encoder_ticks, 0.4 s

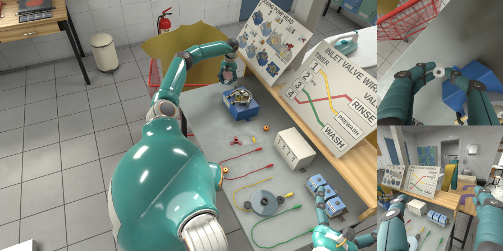R joints 11 66 62 138 93 -63 103, 376 -325 427, 88 47 -7, 48 -88 4, 126, tips 0 -75 146, 12 74 147, -12 74 147. L joints 82 81 -74 54 -79 84 -54, 513 586 74, -1 0 -100, 71 -70 -1, 16, tips 0 17 146, 12 -17 147, -12 -16 146. Torso joints 457. Base. Camera -79 -435 1050, 21 61 -76, 94 -34 -1
2178,2798,2752,3620,3112,1335,3221,126,0,-75,146,12,74,147,-12,74,147,2978,2975,1210,2660,1149,3004,1434,16,0,17,146,12,-17,147,-12,-16,146,457,0,0,2048

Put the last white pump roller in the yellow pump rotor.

2178,2798,2751,3620,3111,1335,3221,126,0,-75,146,12,74,147,-12,74,147,3081,3015,1235,2795,1135,3113,1665,1,0,14,145,12,-13,146,-12,-15,146,457,0,0,2048
